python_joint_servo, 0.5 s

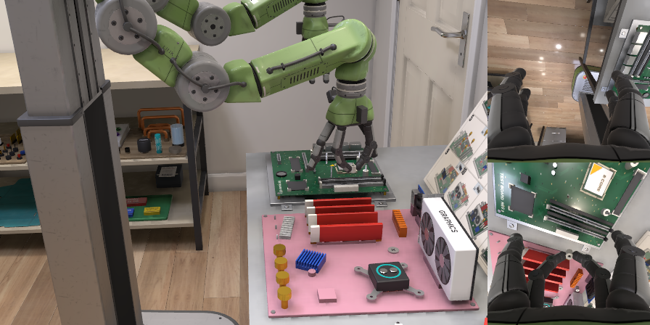R joints -19 2 32 71 133 131 126, 491 -56 83, 0 1 -100, 90 43 0, 126, tips 18 -79 146, 18 74 147, -18 12 148, -18 -11 147. L joints 24 -17 61 70 64 -153 137, 435 356 169, 0 0 -100, 13 -99 0, 126, tips 18 74 147, 18 -74 147, -18 -74 147, -18 74 147. Torso joints 784. Base. Camera 368 -1186 588, -8 91 -41, 100 7 -4
right.servo_j([-0.329, 0.031, 0.551, 1.240, 2.313, 2.291, 2.191])
right.gripper.move(0.126)
right.move_thumb(0.018, -0.079, 0.146)
right.move_index(0.018, 0.074, 0.147)
right.move_middle(-0.018, 0.012, 0.148)
right.move_ring(-0.018, -0.011, 0.147)
left.servo_j([0.420, -0.292, 1.066, 1.223, 1.116, -2.662, 2.399])
left.gripper.move(0.126)
left.move_thumb(0.018, 0.074, 0.147)
left.move_index(0.018, -0.074, 0.147)
left.move_middle(-0.018, -0.074, 0.147)
left.move_ring(-0.018, 0.074, 0.147)
torso.move(0.784)
base.move(0.000, 0.000, 0.000)

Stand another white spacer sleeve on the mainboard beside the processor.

right.servo_j([-0.525, 0.070, 0.464, 1.275, 2.347, 2.259, 2.604])
right.move_thumb(0.018, -0.078, 0.146)
right.move_middle(-0.018, 0.003, 0.144)
right.move_ring(-0.018, -0.003, 0.144)
